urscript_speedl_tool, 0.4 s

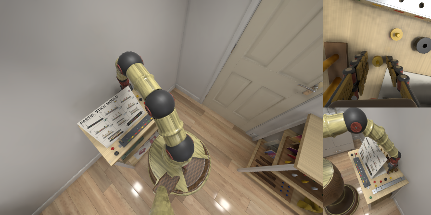R -296 931 651, 1 100 0, 90 -1 -44, 39. Base. Camera 1754, 0 86 50, 100 0 0

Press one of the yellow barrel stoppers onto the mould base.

speedl(in_tool([-0.002, 0.002, -0.002, 0.00, 0.00, 0.00]), a=5)
rq_move(255)
set_base([0.000, 0.000, 0.000])
